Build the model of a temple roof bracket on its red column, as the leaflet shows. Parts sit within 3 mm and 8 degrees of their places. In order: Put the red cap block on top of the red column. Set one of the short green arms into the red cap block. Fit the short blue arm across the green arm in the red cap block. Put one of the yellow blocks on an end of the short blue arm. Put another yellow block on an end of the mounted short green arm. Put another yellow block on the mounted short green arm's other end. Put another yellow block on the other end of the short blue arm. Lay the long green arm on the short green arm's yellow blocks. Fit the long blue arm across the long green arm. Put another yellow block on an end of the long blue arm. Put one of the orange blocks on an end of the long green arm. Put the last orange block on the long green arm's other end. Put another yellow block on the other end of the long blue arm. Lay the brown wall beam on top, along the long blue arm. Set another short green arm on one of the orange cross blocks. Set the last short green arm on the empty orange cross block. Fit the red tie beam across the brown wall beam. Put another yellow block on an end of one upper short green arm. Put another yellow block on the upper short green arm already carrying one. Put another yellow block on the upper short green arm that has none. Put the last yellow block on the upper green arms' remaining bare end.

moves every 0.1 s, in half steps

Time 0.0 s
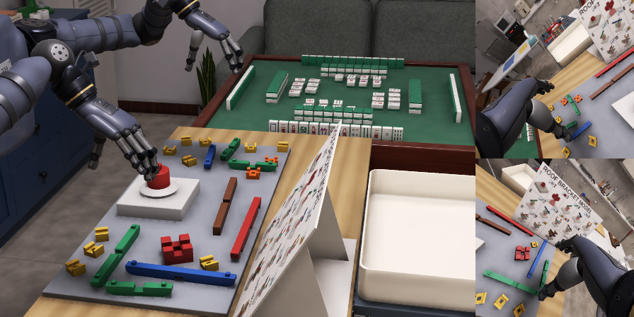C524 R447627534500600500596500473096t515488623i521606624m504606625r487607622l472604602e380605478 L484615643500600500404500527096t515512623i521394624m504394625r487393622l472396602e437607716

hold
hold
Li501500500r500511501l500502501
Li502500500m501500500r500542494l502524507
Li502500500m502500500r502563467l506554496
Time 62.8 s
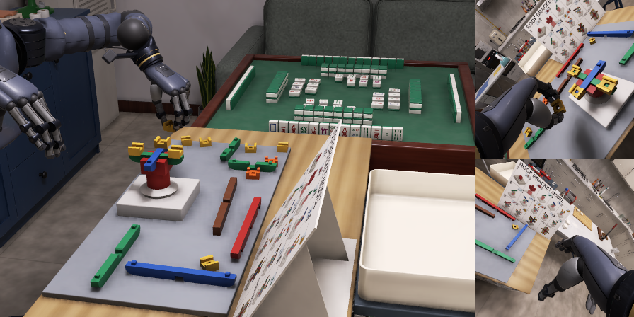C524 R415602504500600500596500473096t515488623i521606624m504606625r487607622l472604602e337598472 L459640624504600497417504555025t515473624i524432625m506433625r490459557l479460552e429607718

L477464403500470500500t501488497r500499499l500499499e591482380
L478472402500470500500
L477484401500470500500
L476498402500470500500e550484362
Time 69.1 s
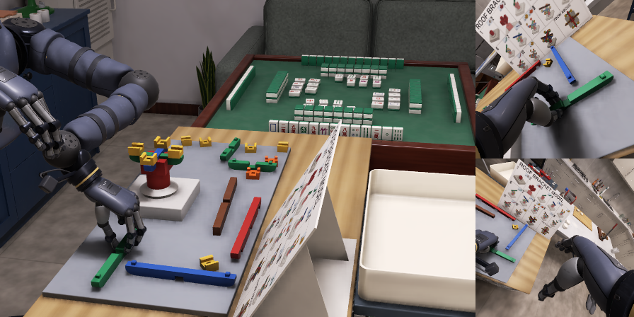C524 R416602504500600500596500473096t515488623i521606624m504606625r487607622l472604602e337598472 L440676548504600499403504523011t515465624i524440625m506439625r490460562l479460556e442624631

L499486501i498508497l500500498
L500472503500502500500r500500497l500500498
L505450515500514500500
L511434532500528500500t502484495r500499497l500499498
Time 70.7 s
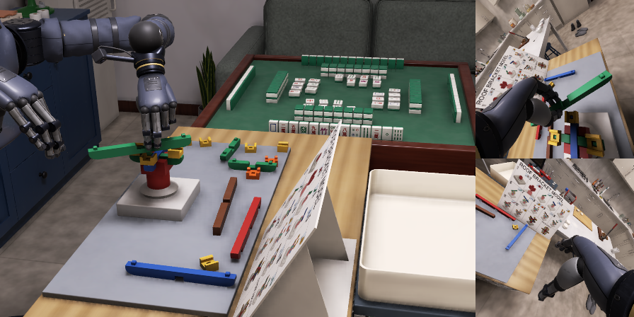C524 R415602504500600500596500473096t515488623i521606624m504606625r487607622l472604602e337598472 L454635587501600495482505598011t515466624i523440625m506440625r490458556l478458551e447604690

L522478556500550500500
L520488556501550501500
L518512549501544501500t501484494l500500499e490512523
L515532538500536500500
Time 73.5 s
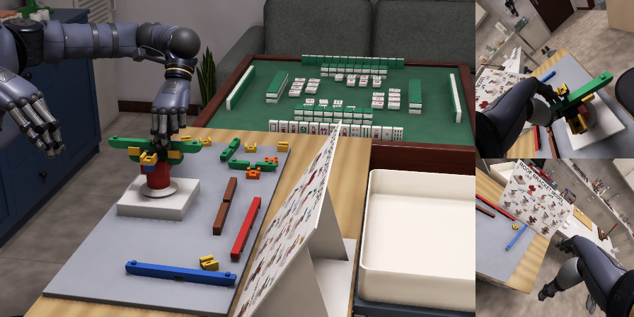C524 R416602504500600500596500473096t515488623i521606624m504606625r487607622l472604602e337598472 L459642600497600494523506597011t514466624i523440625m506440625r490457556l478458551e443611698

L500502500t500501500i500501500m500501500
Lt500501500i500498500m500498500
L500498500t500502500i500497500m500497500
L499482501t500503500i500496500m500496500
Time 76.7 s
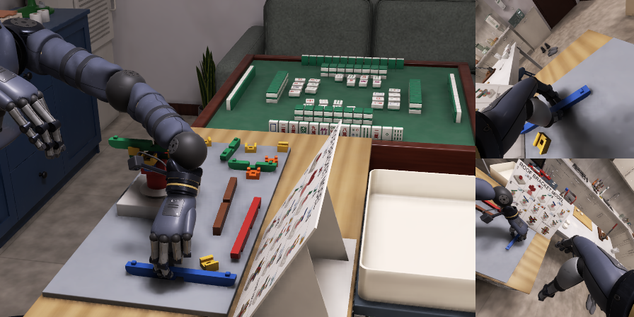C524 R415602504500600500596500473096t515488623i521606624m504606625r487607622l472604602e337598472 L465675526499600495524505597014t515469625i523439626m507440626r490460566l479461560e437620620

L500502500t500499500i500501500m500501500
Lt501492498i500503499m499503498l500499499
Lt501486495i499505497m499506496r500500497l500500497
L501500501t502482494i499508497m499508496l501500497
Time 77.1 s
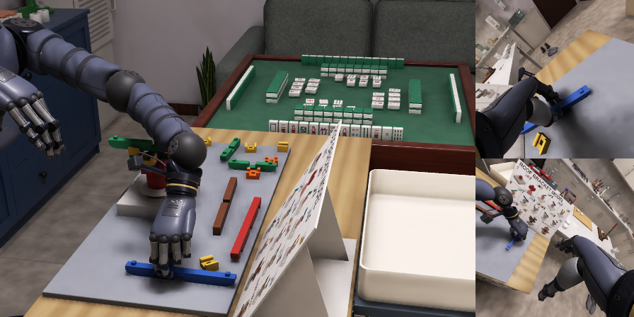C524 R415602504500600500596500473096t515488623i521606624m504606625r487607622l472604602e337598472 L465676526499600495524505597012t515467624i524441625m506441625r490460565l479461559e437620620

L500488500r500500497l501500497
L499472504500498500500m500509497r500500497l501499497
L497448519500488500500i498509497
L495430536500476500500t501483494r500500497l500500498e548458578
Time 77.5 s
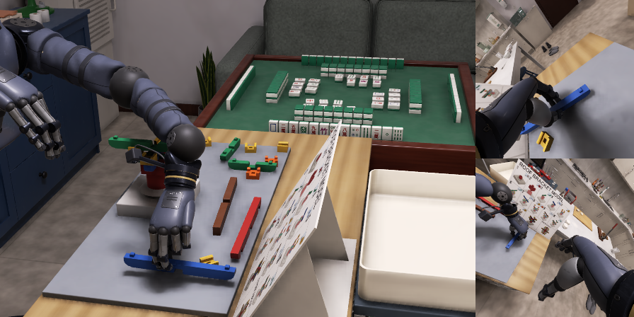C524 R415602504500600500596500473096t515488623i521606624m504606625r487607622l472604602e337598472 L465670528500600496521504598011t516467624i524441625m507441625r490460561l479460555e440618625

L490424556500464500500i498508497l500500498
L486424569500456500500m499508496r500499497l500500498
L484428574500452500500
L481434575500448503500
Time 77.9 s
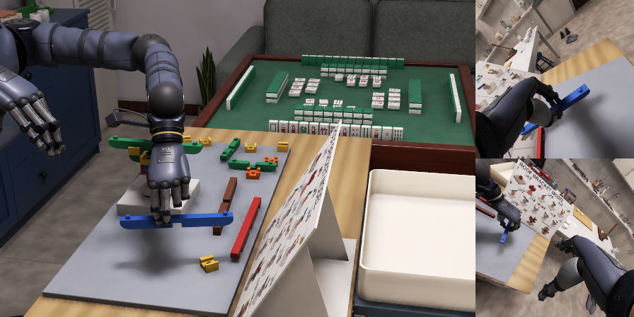C524 R416602504500600500596500473096t515488623i521606624m504606625r487607622l472604602e337598472 L463654542502600496490505599011t515467624i523441625m506441625r491459558l479460553e449604646

L480438576500448503500r499499499l500499499
L481442577500448503500
L484446577501446501500
L484448577501446501500r500499499l500499499e491442554
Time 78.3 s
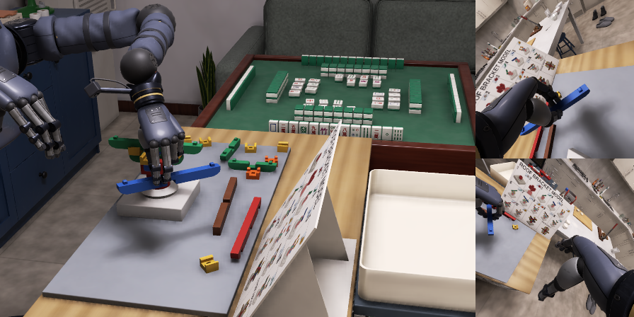C524 R416602504500600500596500473096t515488623i521606624m504606625r487607622l472604602e337598472 L459641558503600496452505588011t515467624i523441625m506441625r490458557l479459552e450591663

L482452576501448501500
L482456576501448501500
L484462577501448501500
L484466577501448501500
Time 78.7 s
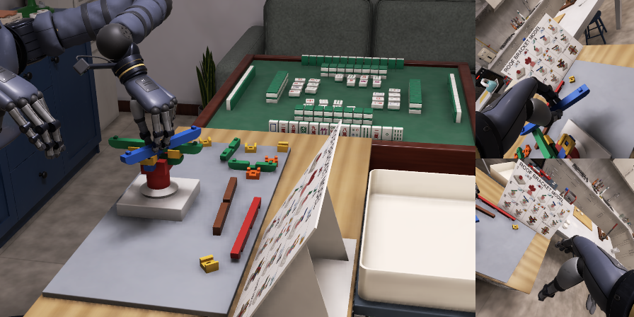C524 R415602504500600500596500473096t515488623i521606624m504606625r487607622l472604602e337598472 L456631575504600497423505563011t515467624i523441625m506441625r490458556l478458551e448581673

L484476577501446501500
L485488576501448501500e487472523
L486516566503456503500
L488542552503464503500
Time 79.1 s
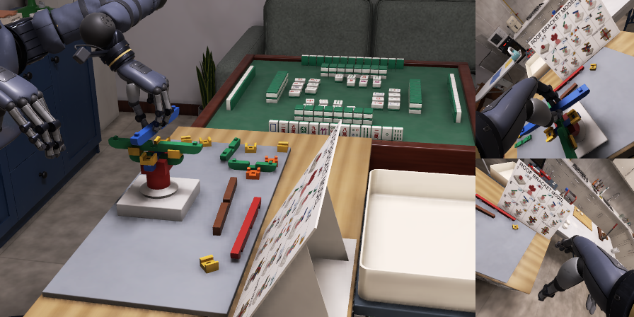C524 R415602504500600500596500473096t515488623i521606624m504606625r487607622l472604602e337598472 L453629591505600498405505531011t515467624i523441625m506441625r490458556l478458551e445577679

L493544529501478501500
L498526509
L500510500503500500500
hold
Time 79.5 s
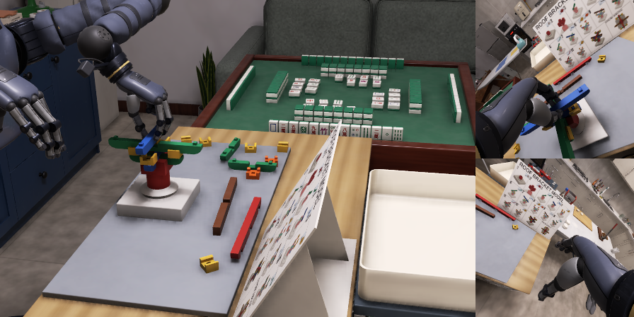C524 R416602504500600500596500473096t515488623i521606624m504606625r487607622l472604602e337598472 L452636595505600499402505522011t515467624i523441625m506441625r490458556l478458551e446579679

hold
L500500500
hold
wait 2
L497500500501506501500
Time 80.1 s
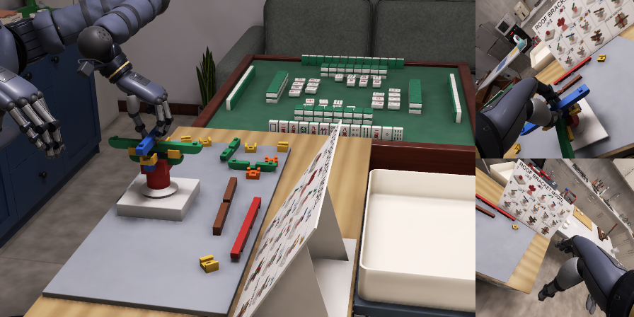C524 R415602504500600500596500473096t515488623i521606624m504606625r487607622l472604602e337598472 L452636595505600499403505522011t515467624i523441625m506441625r490458556l478458551e446579679

L497502500501510501500
hold
L500504500
L500510500
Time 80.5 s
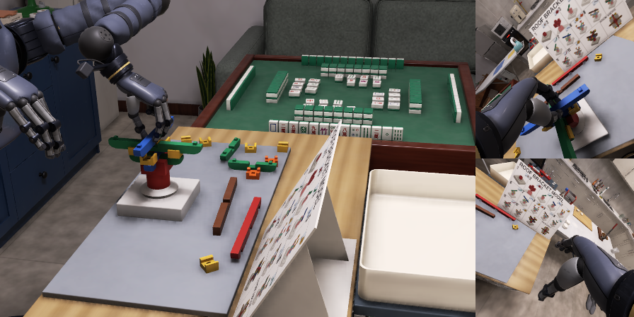C524 R416602504500600500596500473096t515488623i521606624m504606625r487607622l472604602e337598472 L452637595504600500404504526011t515467624i523441625m506441625r490458556l478458551e446580680

L500516500
L500516500
L500516500
L500516500
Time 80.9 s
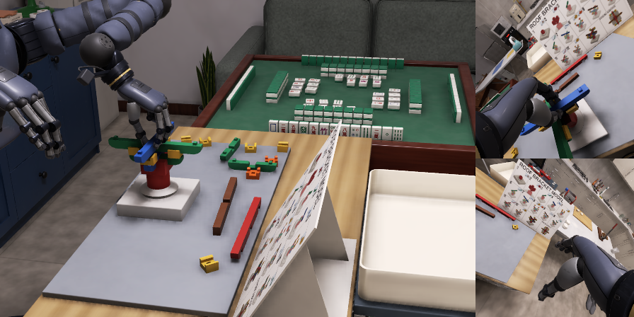C524 R416602504500600500596500473096t515488623i521606624m504606625r487607622l472604602e337598472 L452640595504600500404504526011t515467624i523441625m506441625r490458556l478458551e447582679

L500516500
hold
hold
hold
Lt500483494
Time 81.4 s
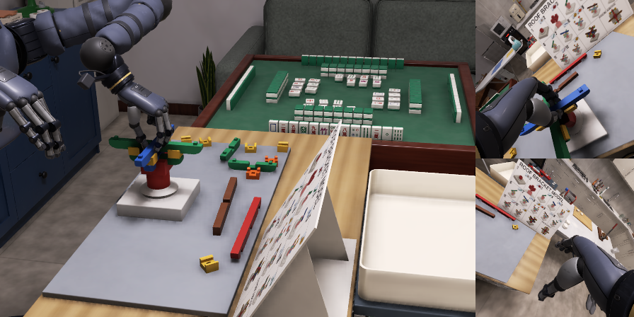C524 R415602504500600500596500473096t515488623i521606624m504606625r487607622l472604602e337598472 L452642595504600500404504526011t515467624i523441625m506441625r490458556l478458551e447583679

L500500500
hold
hold
L500502500t500491498i500504499m500504498
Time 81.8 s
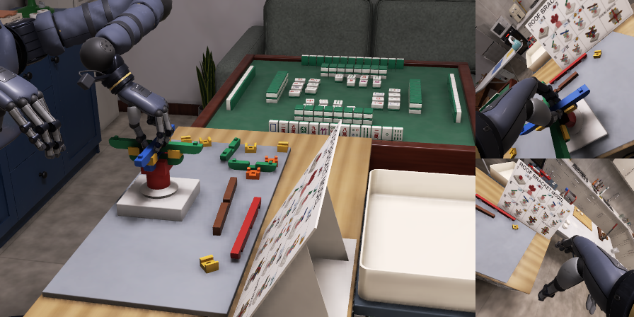C524 R416602504500600500596500473096t515488623i521606624m504606625r487607622l472604602e337598472 L452642595504600500404504526011t515467624i523441625m506441625r490458556l478458551e447583679

Lt501500500i500501500m500501500
Lt500501500i500498500m500499500
L499496501t500502500i500497500m500497500
L499480501t500503500i500496500m500496500
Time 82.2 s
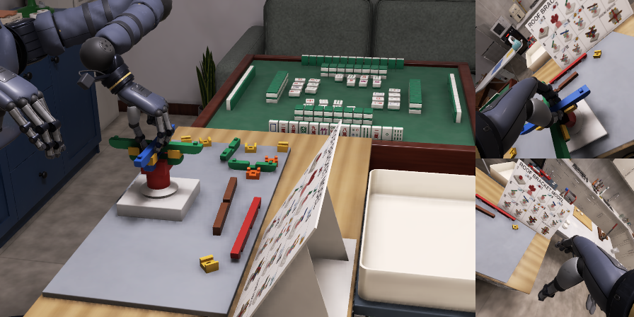C524 R416602504500600500596500473096t515488623i521606624m504606625r487607622l472604602e337598472 L452642595504600500404504526016t515470625i523438625m506439625r490458556l478458551e447583679

L504462504500498500500t500504500i500496500m500494500r500501502l500501501e492474506
L524466524500484500500t500503500i500497500r500503503l501503503e490476520
L545482549500470500500i500498500r500502506l501502505
L561500566500460500500r500501504l500501503
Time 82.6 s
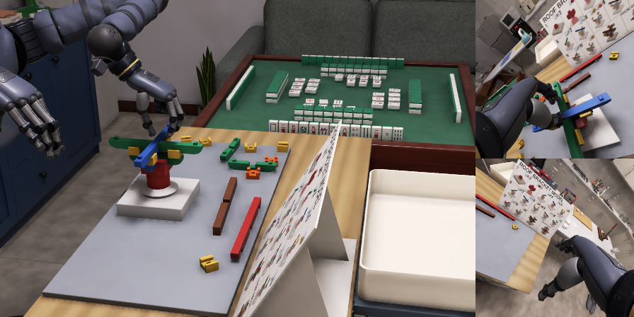C524 R415602504500600500596500473096t515488623i521606624m504606625r487607622l472604602e337598472 L459636602504600500401504511024t515473625i523434625m506433625r490460561l479461555e445580683

L569510573500456500500r500500503l500500502
L570516575500456500500r500500502l500499503
L569518573501456499500r500500502e492510530
L569520573501456499500r500500502e491506527
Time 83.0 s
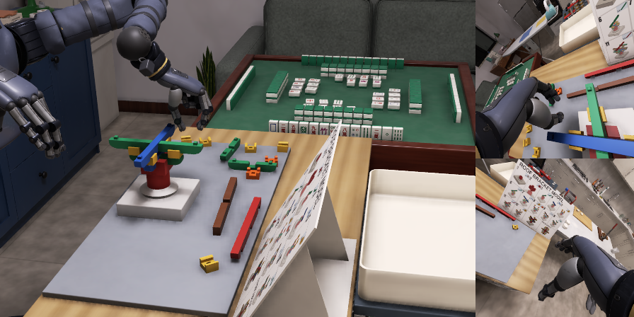C524 R415602504500600500596500473096t515488623i521606624m504606625r487607622l472604602e337598472 L474640618504600502403504478024t515473625i523434625m506433625r490460564l478460558e444583691

L570520572501456499500r500500502l500500501
L569522573500456500500r500500502
L569524573500456500500
L567526572501456499500l501501501
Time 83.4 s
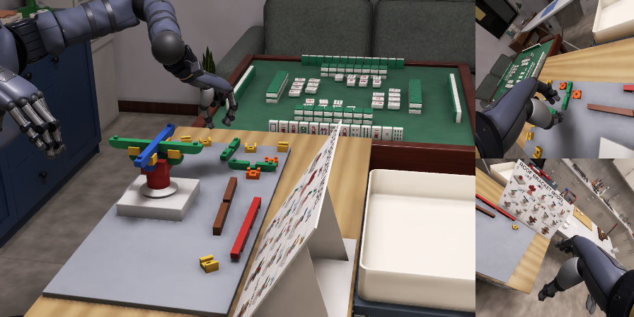C524 R416602504500600500596500473096t515488623i521606624m504606625r487607622l472604602e337598472 L489644634503600502415504447024t515473625i523434625m506433625r490460566l478460559e443587696

L567526572501456499500e501512501
L567526572501456499500
L567528569500458497500
L567532569500458497500
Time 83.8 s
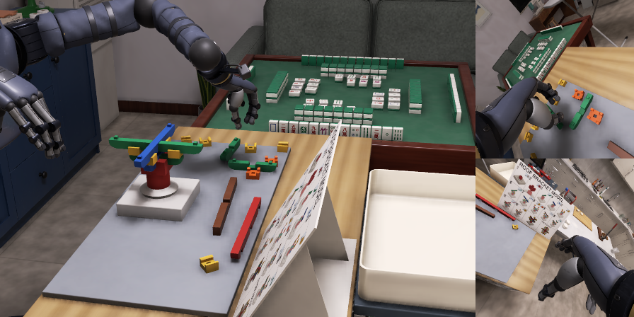C524 R415602504500600500596500473096t515488623i521606624m504606625r487607622l472604602e337598472 L504651649502600503437504423024t515473625i523434625m506433625r490460566l479461559e443590696

L567532569500458500500
L564532569500458500500e514520472
L565536568501458499500e515520462
L564542566501458499500
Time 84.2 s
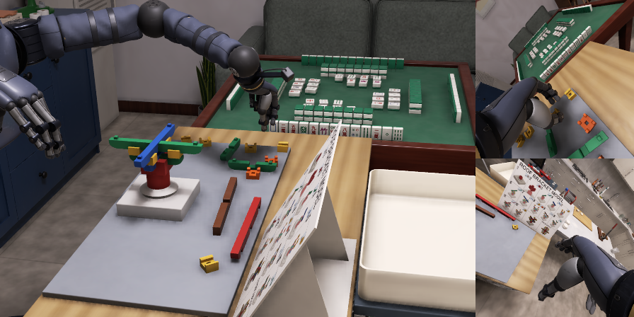C524 R415602504500600500596500473096t515488623i521606624m504606625r487607622l472604602e337598472 L518659665501600504465504407024t515473625i523434625m506433625r490460566l479461559e446595690

L560546562501462499500
L545544546500472497500
L525538529501484499500
L510522512501492499500
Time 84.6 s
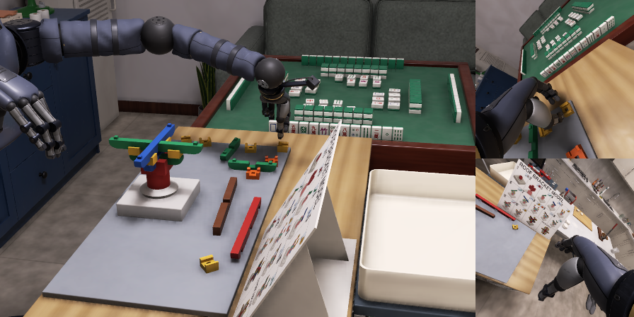C524 R416602504500600500596500473096t515488623i521606624m504606625r487607622l472604602e337598472 L527667673500600505482505402024t515473625i523434625m506433625r490460566l479461559e449603679

hold
hold
L500500500
L500504500t500504500i500496500m500496500
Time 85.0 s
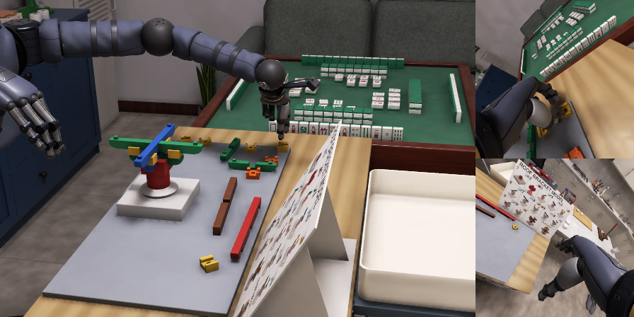C524 R416602504500600500596500473096t515488623i521606624m504606625r487607622l472604602e337598472 L527668673501600505483505402024t515473625i523434625m506433625r490460566l479461559e450604678

L503520500t500507500i500493500m500493500
L503536500499500499500
L501540501m500497500
L500532500
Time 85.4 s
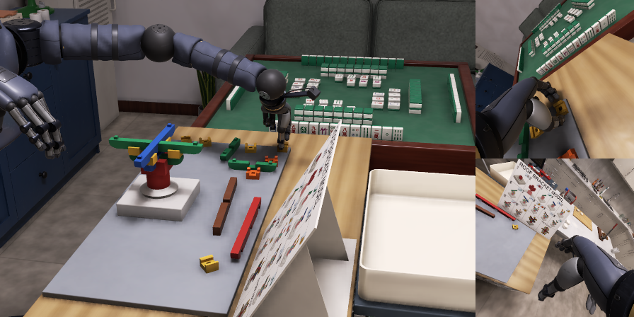C524 R416602504500600500596500473096t515488623i521606624m504606625r487607622l472604602e337598472 L527675674501600504483504402037t515480625i523427625m506427625r490460566l479461559e450608677

L500518500i500499500
L500506500
L500500500
hold
Lt500495500i500504500m500505500
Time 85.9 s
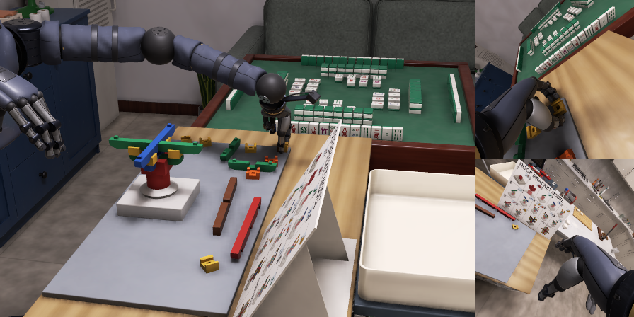C524 R416602504500600500596500473096t515488623i521606624m504606625r487607622l472604602e337598472 L527676674501600504483504402038t515480625i523427625m506427625r490460566l479461559e450609676

Lt500494500i500505500
Li500505500m500505500
Lt500495500i500505500m500505500
Lt500500499i500505500m500506500
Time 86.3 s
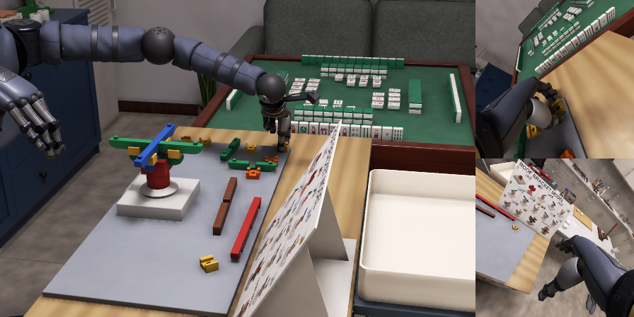C524 R416602504500600500596500473096t515488623i521606624m504606625r487607622l472604602e337598472 L527676673501600504483504402027t515475625i524432626m506433626r490460566l479461559e450609676

Lt500498499i500501500m500501499
Lt501492498i500501499m500502498r500499499l500500499
Lt501486497i500502499m500503498r500500497l500500497
L500498500t501487497i499504498m500505498l501500497
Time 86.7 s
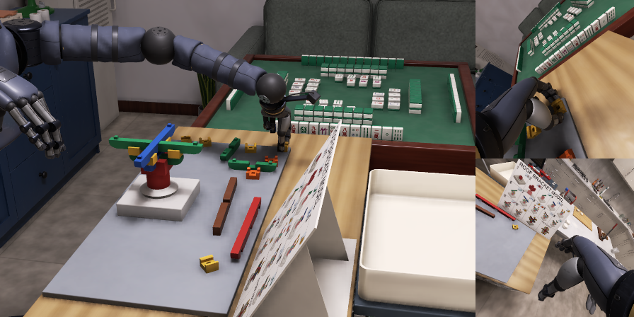C524 R416602504500600500596500473096t515488623i521606624m504606625r487607622l472604602e337598472 L527676674501600504483504402026t515473624i524432625m506433625r490460564l479461557e450609677

L500488500i499506499r500500497
L497474497500502500500r500500497l501499497
L482452487500512500500r500500497e493458540
L466434475500524500500r500500497l500500498
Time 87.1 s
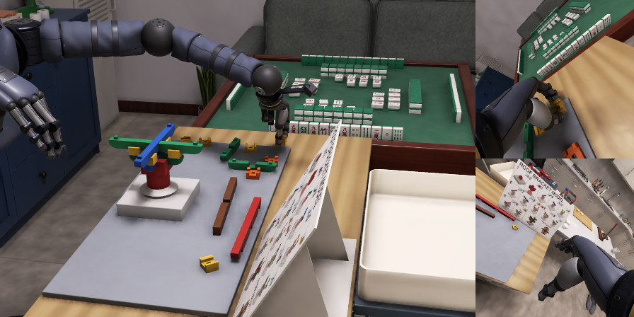C524 R416602504500600500596500473096t515488623i521606624m504606625r487607622l472604602e337598472 L525669671502600504477504403025t515473624i523433625m506433625r490460560l479460554e449605680

L446430464500536500500r500500497l500500498
L433436455500544500500
L427442447499548501500
L425446443500552503500r499499499l500499499
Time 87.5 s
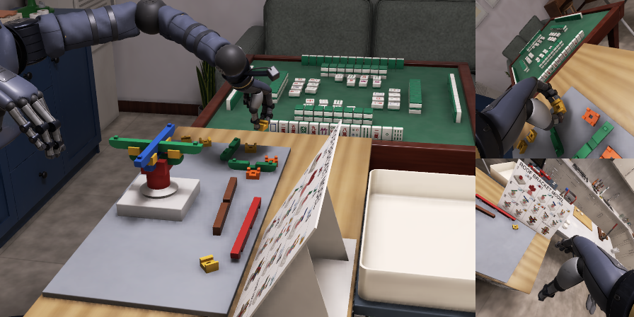C524 R415602504500600500596500473096t515488623i521606624m504606625r487607622l472604602e337598472 L511655661503600503447505416025t515473624i523433625m506433625r491460558l479460553e444595697

L424450444500552503500e472464545
L424454444499552501500
L422458443499552501500r500499499l500499499
L422460443501552501500
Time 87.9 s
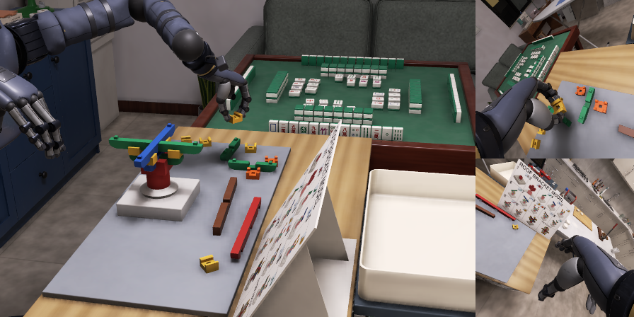C524 R415602504500600500596500473096t515488623i521606624m504606625r487607622l472604602e337598472 L494645649504600502418505442025t515473624i523433625m506433625r490459557l478459551e438589706

L424462444501552501500
L425462443499552501500r500498499
L424466444500552503500e485484516
L424468444500552503500e488482510
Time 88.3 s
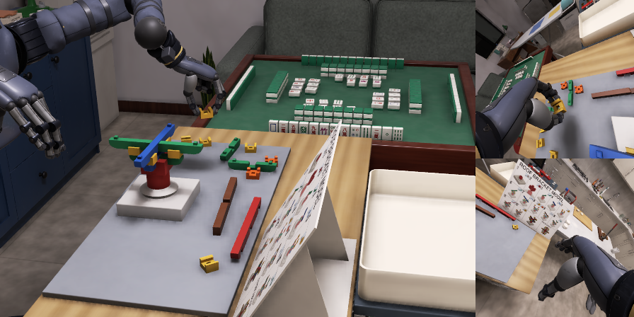C524 R416602504500600500596500473096t515488623i521606624m504606625r487607622l472604602e337598472 L477637637505600502403505478025t515473624i523433625m506433625r490457556l478458551e434585710

L425472445499552501500e488484510
L427476444499552501500e492486506
L431486448499548501500
L440498456500540500500
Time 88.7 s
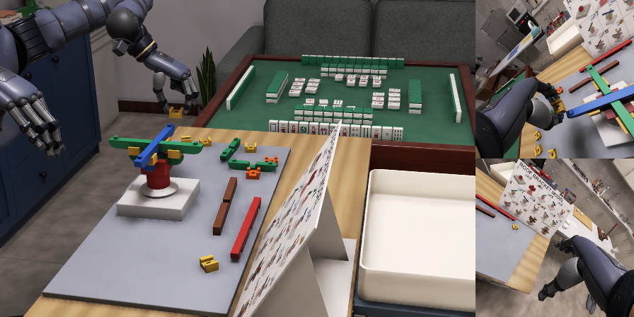C524 R415602504500600500596500473096t515488623i521606624m504606625r487607622l472604602e337598472 L461633626505600499401505515025t515473624i523433625m506433625r490457556l478458551e433583711

L465508473500524500500
L490512491
L500510500
L501504501499500501500
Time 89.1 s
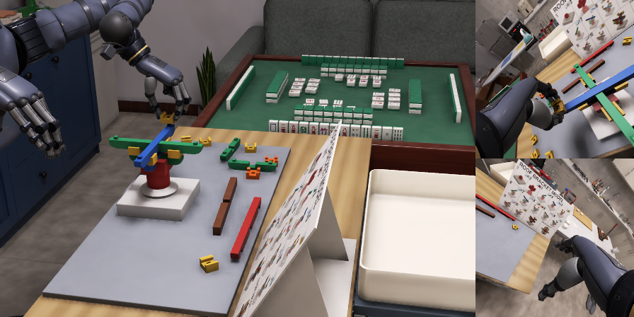C524 R416602504500600500596500473096t515488623i521606624m504606625r487607622l472604602e337598472 L458635624505600499403505522025t515473624i523433625m506433625r490457556l478458551e433583711

hold
hold
L500500500
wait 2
L501502501499504501500
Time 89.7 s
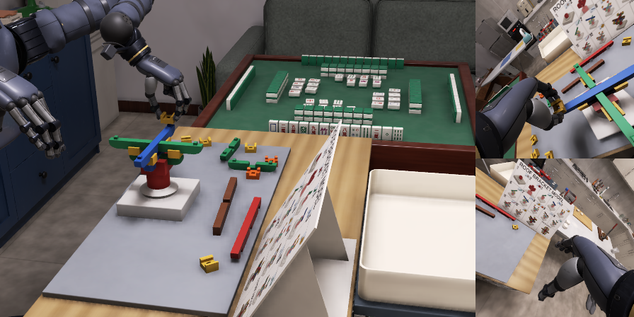C524 R416602504500600500596500473096t515488623i521606624m504606625r487607622l472604602e337598472 L459635624504600499403504522025t515473624i523433625m506433625r490457556l478458551e433584711

L501506501496506502500t500490498
L501508501
L500510500
L499510499500498500500
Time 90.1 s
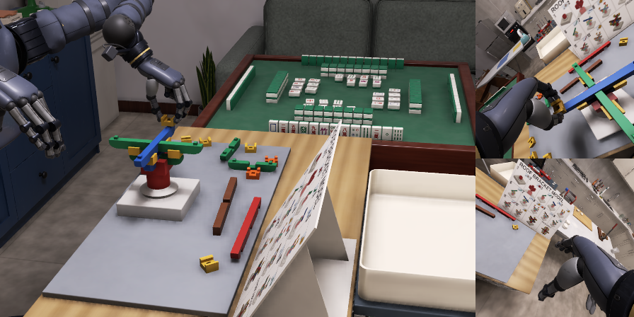C524 R416602504500600500596500473096t515488623i521606624m504606625r487607622l472604602e337598472 L459637624504600497403504524026t515474624i523433625m506433625r490457556l478458551e432585713

L499508499500496500500
L497504500
hold
hold
hold
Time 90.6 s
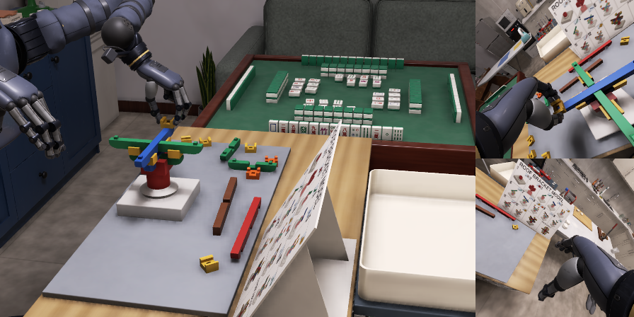C524 R416602504500600500596500473096t515488623i521606624m504606625r487607622l472604602e337598472 L458638624504600497403504523026t515474624i523433625m506433625r490457556l478458551e433585712

hold
L500502500t501495499i500503499m500503499
Lt500499500i500500501m500501500
Lt500501500i500498500m500498500
L499496501t500503500i500497500m500497500
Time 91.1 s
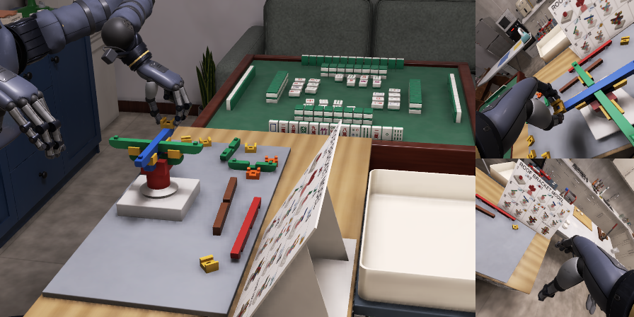C524 R416602504500600500596500473096t515488623i521606624m504606625r487607622l472604602e337598472 L458638624504600497403504523029t515475624i524431626m507431625r490457556l478458551e433586712

L499482501t500504500i500496500m500496500
L504468501t500507500i500492500m500493500r500501502l500501501
L527464506500498500500t500507500m500493500r500503503l501503503
L553472510500496500500r500502506l501502505e494488500
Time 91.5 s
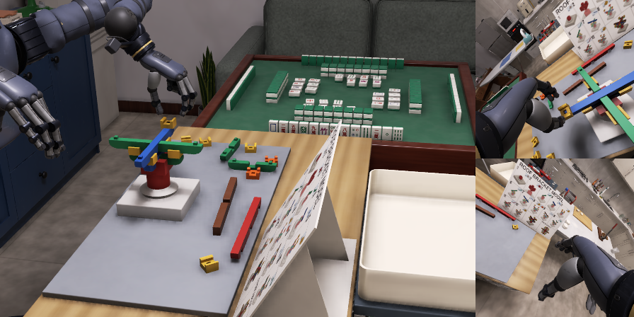C524 R415602504500600500596500473096t515488623i521606624m504606625r487607622l472604602e337598472 L462632624504600497402504522044t515483624i524424626m507424625r490459559l479461553e432584713

L576498515500496500500r500501504
L586522519503496500500l500500502
L589540521503494500500r500500502l500500502
L586548519501494499500
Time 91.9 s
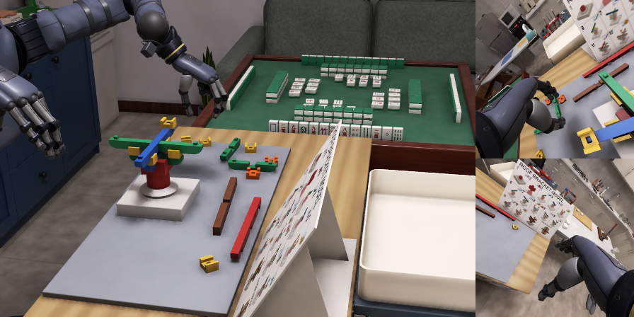C524 R416602504500600500596500473096t515488623i521606624m504606625r487607622l472604602e337598472 L481637628503600499402503518046t515484624i524423626m507423625r490460563l478461557e433586712

L582556517500494497500r500500502l500500502
L577562516r500500502l500500502e514524488
L574566516501496499500r500500502e516520482
L567570515501496499500r500500502e517526481
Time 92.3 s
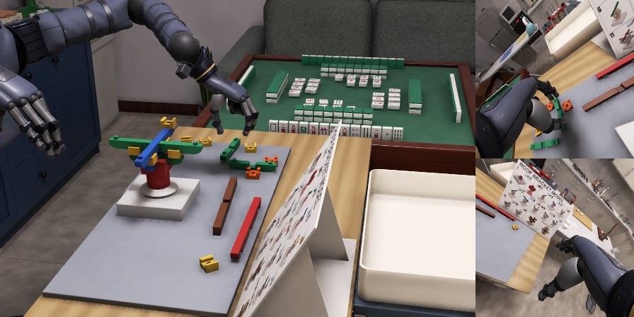C524 R415602504500600500596500473096t515488623i521606624m504606625r487607622l472604602e337598472 L497650632504600499401504515046t515484624i524423626m507423625r490460565l478461559e436591709

L559578513501496499500e516532482
L550584510499496499500e517534478
L531572507
L514554502
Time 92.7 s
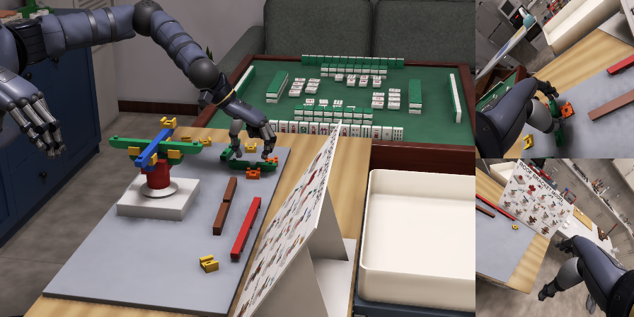C524 R416602504500600500596500473096t515488623i521606624m504606625r487607622l472604602e337598472 L506666634504600499401504513046t515484624i524423626m507423625r490460566l478461559e439598705

L503530500501500499500
hold
hold
hold
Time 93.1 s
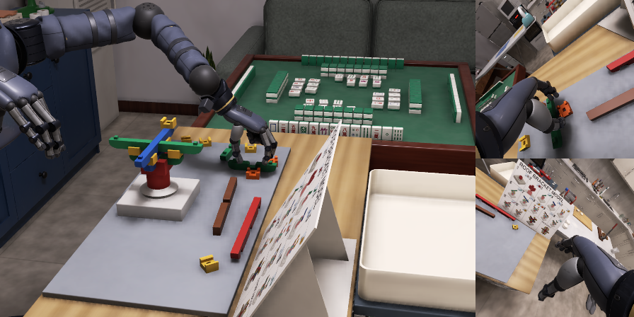C524 R415602504500600500596500473096t515488623i521606624m504606625r487607622l472604602e337598472 L507669634504600500401504513046t515484624i524423626m507423625r490460566l478461559e440600704

L500518500t500496500i500505500m500504500
L503536500t500495500i500506500m500505500
L501542499t500495500i500506500m500505500
L500534500t500496500i500506500m500505500
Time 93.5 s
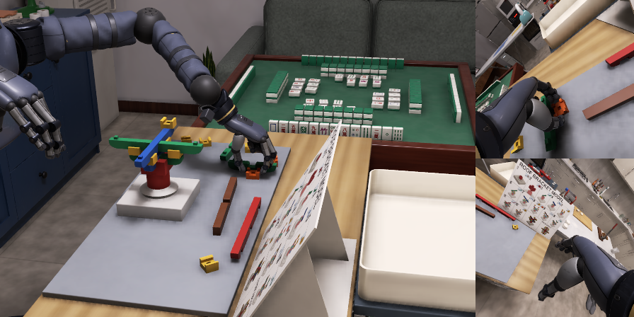C524 R416602504500600500596500473096t515488623i521606624m504606625r487607622l472604602e337598472 L507676634504600500401504513035t515479624i524429626m507428625r490460566l478461559e440603703

L500518500t500496500i500506500m500505500
L500506500t500496500i500506500m500505500
Lt500495500i500507500m500505500
Lt501500500i500501499m500505500
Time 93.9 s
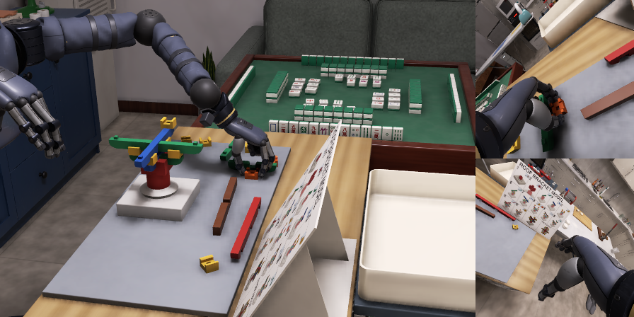C524 R415602504500600500596500473096t515488623i521606624m504606625r487607622l472604602e337598472 L507677634504600500401504513029t514478625i524435626m507433626r490460566l478461559e441604703

Lt501495499i500503499m500501499
L499502501t501490498i499505498m499502498r500500498l501500498
L499500501t502486497i499507498m499504498r500500497
L500490500r500500497l501499497
